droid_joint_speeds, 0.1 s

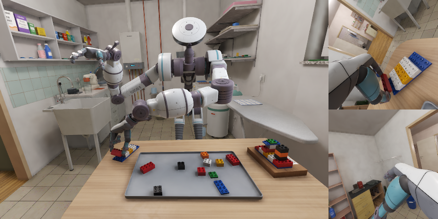R joints 22 59 46 136 -138 78 -99, 567 -548 495, 82 20 -54, 45 -80 39, 119, tips 21 -14 152, 30 130 154, 6 130 155. L joints 100 -2 -92 71 84 -41 -46, 707 -394 57, 39 -15 -91, 33 95 -2, 37, tips 21 -18 153, 21 -95 154, 9 -55 79. Torso joints 468. Camera 1380 -53 482, -95 -12 -29, -11 99 -5

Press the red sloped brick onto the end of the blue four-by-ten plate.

[0.00, 0.00, -0.01, 0.00, 0.00, 0.00, 0.00, 0.00, 0.000, 0.000, 0.000, 0.000, 0.000, 0.000, 0.000, 0.000, 0.000, -0.03, -0.04, -0.04, -0.04, -0.07, -0.01, 0.09, 0.82, 0.000, 0.000, 0.000, 0.000, 0.000, 0.000, 0.000, 0.000, 0.000, 0.000]
